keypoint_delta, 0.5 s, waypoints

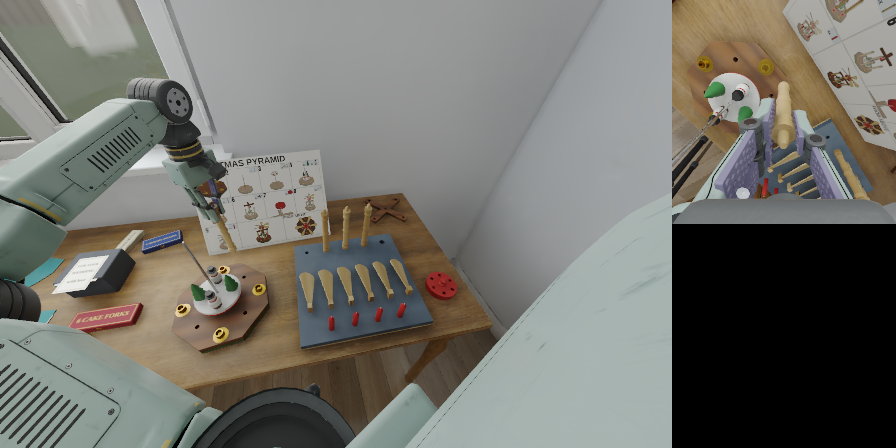R -302 355 430, 0 100 -1, 41 0 91, 19. Base. Head -35 43. Camera 598, 0 68 73, 100 0 0

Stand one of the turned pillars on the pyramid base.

R423531430501500506497500491
